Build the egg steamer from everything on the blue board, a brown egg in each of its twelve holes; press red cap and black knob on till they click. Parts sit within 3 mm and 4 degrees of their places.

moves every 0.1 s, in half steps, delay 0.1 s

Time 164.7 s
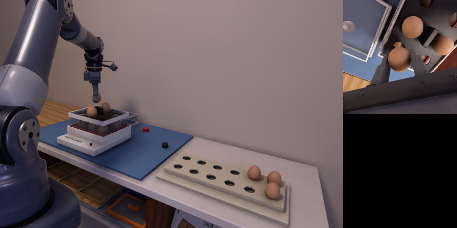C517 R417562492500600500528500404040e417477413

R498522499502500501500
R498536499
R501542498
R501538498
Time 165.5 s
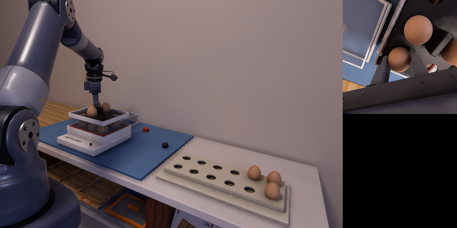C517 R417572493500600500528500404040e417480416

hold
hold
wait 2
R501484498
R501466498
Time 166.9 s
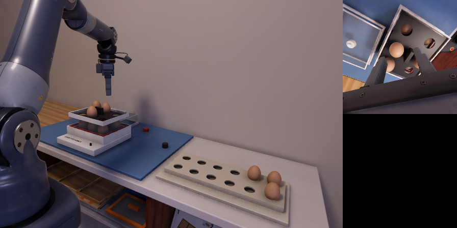C517 R439552481499600501528501404056e427469400

R612520436
R612522436498498499500
R611522438
R612522436498498499500
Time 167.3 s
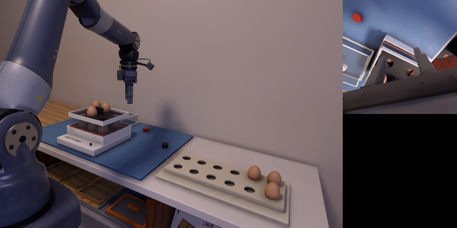C517 R463557467499600500530501405056e436467395

R613522435501496498500
R610522435
R612522436498498499500
R611522438498498499500
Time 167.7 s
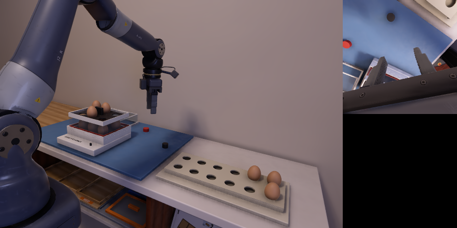C517 R485561456500600501531501405056e443468392

R611522438
R609522437500498500500
R611522438
R608522439499498497500
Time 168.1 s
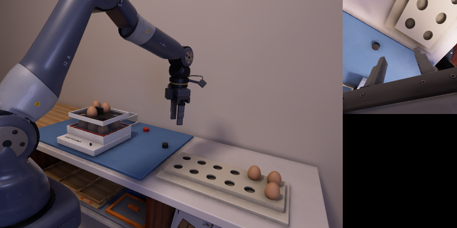C517 R512567441499600500533501406056e459473389

R609522437499498497500
R610522435
R612524436500498500500
R608524439
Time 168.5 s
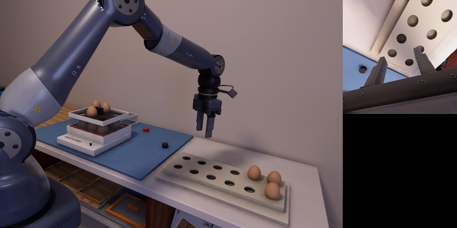C517 R533571429499600500534500406056e470479387

R608524439499498497500
R606524439499498497500
R598528444
R585530450
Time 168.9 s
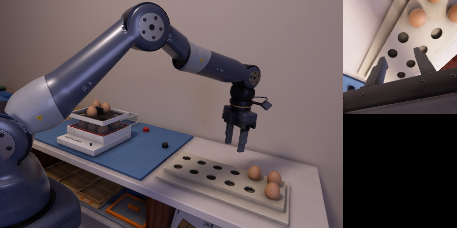C517 R560578415499600500536500407056e488497382

R557526466
R529520482
R511512493
hold
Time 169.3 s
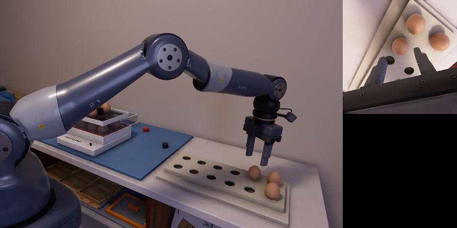C517 R571583409499600500536500407056e494506380

hold
hold
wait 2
R495498501
hold
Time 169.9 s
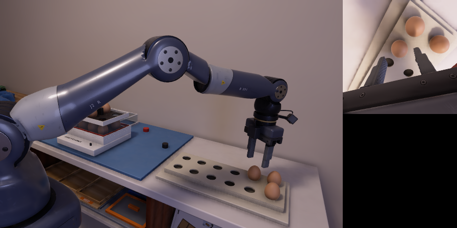C517 R571583409500600500536500407056e494506380

hold
hold
R497514498500498500500
R497530498
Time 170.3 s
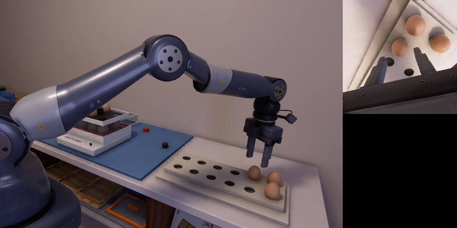C517 R571584409500600500536500407056e494506380

R497546498
R498554499
R498546499
R498530499
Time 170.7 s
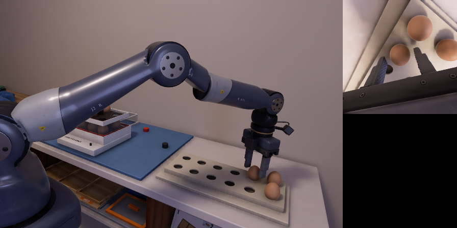C517 R571595409500600500537500407056e496510381

hold
R498502499
hold
R497498501500500500480
hold
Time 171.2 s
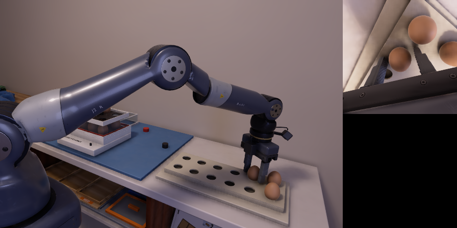C517 R571597409500600500537500407056e496511381

hold
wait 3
R497498501500500500494
hold
hold
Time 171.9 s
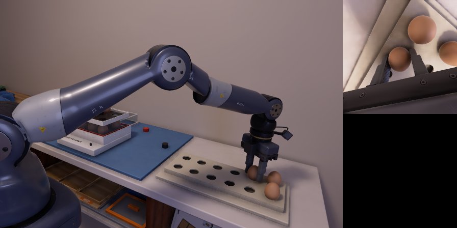C517 R571597409500600499536500407040e496511381

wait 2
R497486501
R495470501
R477452507
R452442518
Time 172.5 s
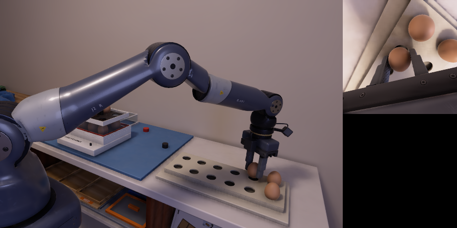C517 R570593409500600500536500407040e496510381

R421442532
R397450541
R386460544
R381464548
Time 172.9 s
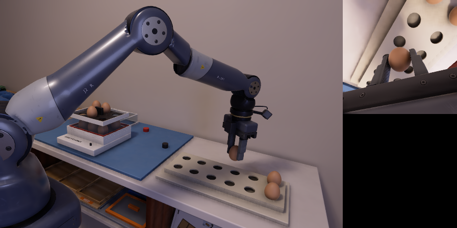C517 R549581418500600500536500407040e480488384

R381464548502500501500
R384466547
R385468546
R384468547
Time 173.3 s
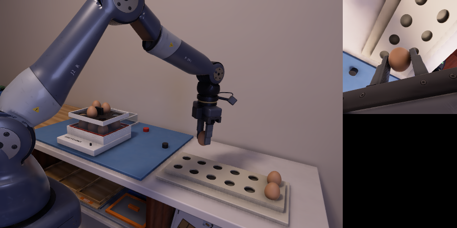C517 R527575427500600500536500407040e468477385

R384466547
R385466548
R384468547
R383468549
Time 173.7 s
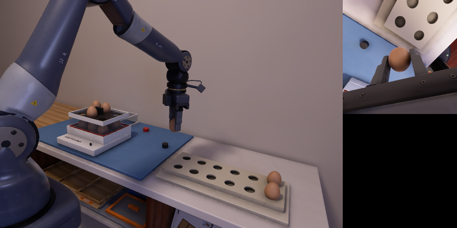C517 R502568437500600500536500407040e452468386

R384468547
R384468547
R383466549
R385468548
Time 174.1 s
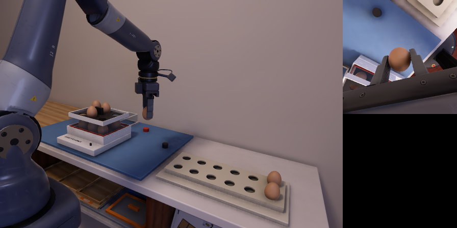C517 R473561449500600500536500407040e436463385

R386468547
R385466548
R383468549
R383468549
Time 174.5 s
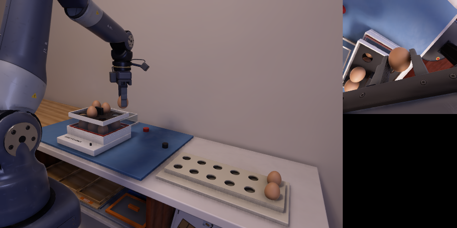C517 R448554459500600500536500407040e427461385

R385470548
R385474548
R384486547
R389502546
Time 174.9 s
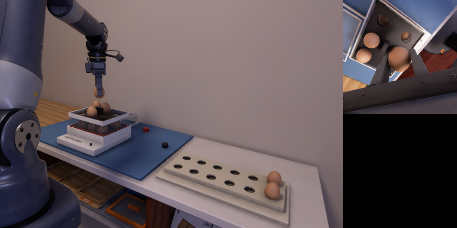C517 R422549469500600500536500407040e419463390

R408530538
R432554529502500501500
R463554515
R488538505
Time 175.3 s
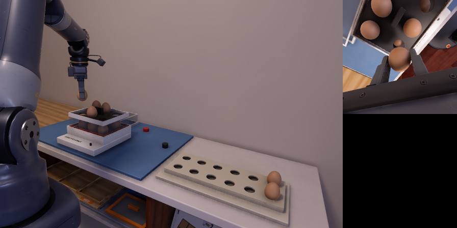C517 R407558476500600500537500407040e413467399

R501520498
hold
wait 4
R504498498
R505498496
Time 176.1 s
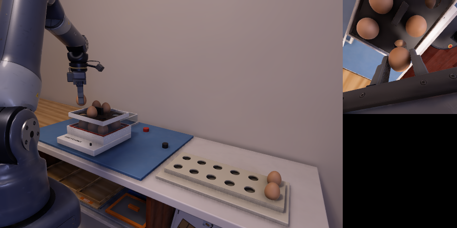C517 R407561476500600500536500407040e413468400

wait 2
R501498498
hold
R501506498
R502518497
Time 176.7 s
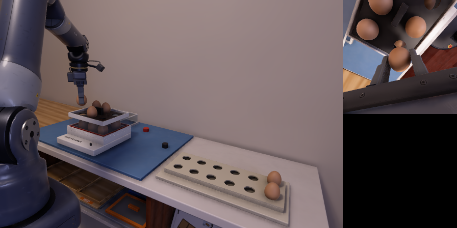C517 R407561476500600500536500407040e414468399

R502530497
R502538497
R502536497
R501528498
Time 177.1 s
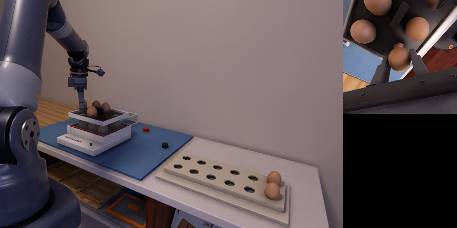C517 R407568476500600500536500407040e413469402

R501520498
R501516498
hold
R502504497500500500510
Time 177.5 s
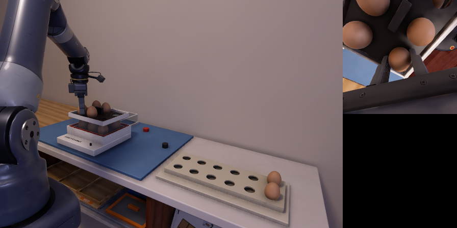C517 R407572476500600500536500407040e413470404

R502504497500500500509
hold
hold
hold
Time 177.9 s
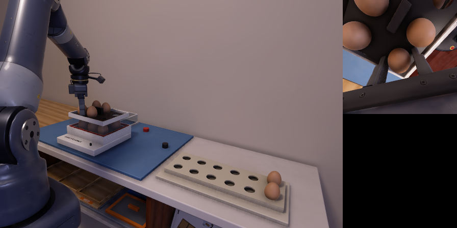C517 R408573476500600500536500407049e413471404

hold
R501484498
R501466498
R502438497
R511416493500500500507
R542414476
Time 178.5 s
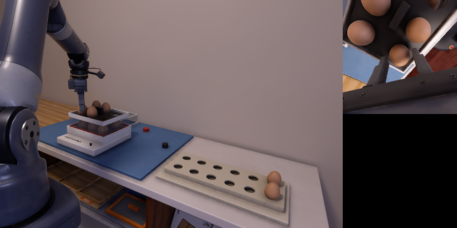C517 R408563475500600500536500407049e414467399

R576428459
R600462445498500499500
R610488440
R612508436
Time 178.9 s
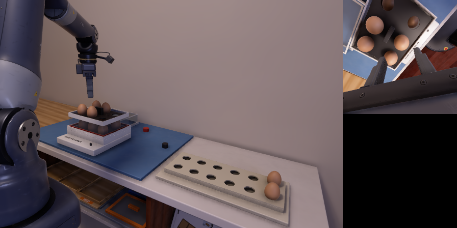C517 R425551467500600500537500407056e420462387

R614516437
R614520437
R613522439
R612522436
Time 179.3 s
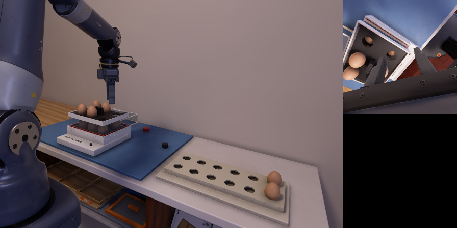C517 R446554455500600500537500407056e426460382

R614522437
R613522439
R614522437
R615522436
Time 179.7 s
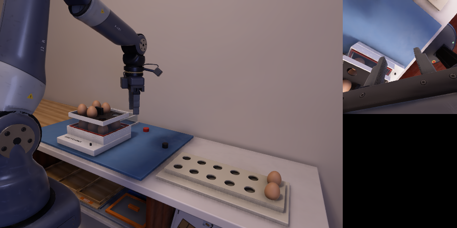C517 R470559442500600500537500407056e433460379

R613522439
R614522437
R611522438
R611522438
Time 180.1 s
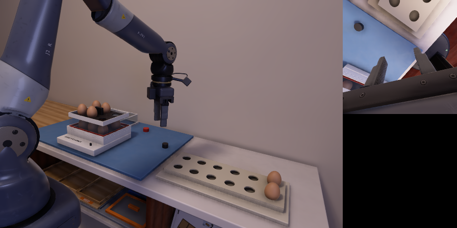C517 R498564427500600500537500407056e447463378

R614522437
R613522439
R612522441
R614522437
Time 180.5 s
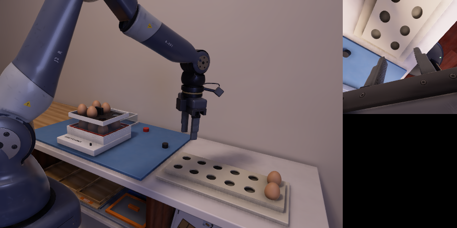C517 R519568416500600500537500407056e457468377

R611522438
R611522438
R610522440498500499500
R613524439
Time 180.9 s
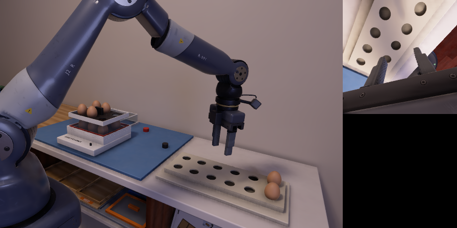C517 R543573403500600500537500407056e473477374

R609526441
R600528445
R583528454
R559526467
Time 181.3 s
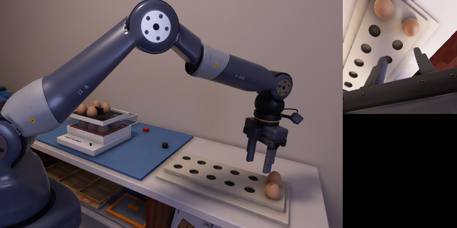C517 R569579389500600500537500407056e493498369

R532522482
R511510493
hold
hold
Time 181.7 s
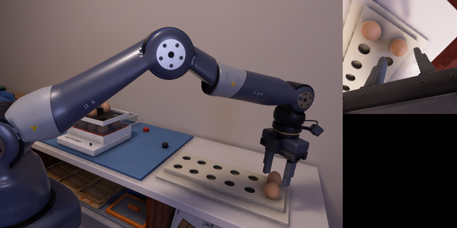C517 R576583385500600500537500407056e496503368

hold
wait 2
R497498501
R495498501
hold
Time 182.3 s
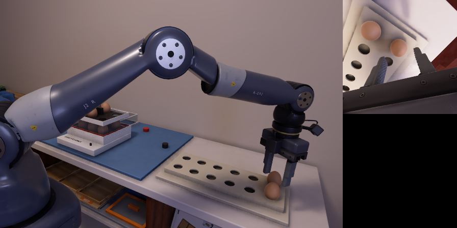C517 R576583386500600500537500407056e496503369

R497498501
hold
hold
R500514500
R499532502
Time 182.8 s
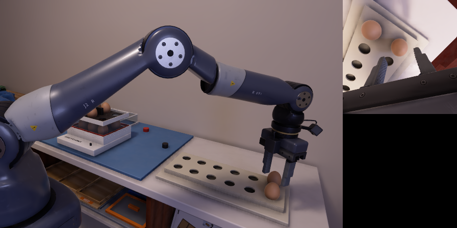C517 R575583386500600500537500407056e496503369

R499548502502500501500
R497554501
R498546499
R498528499
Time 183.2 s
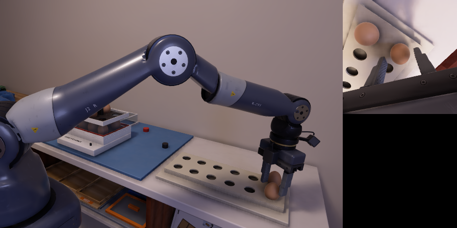C517 R576593386500600500537500407056e498507369

R498512499
hold
hold
R497498501500500500480
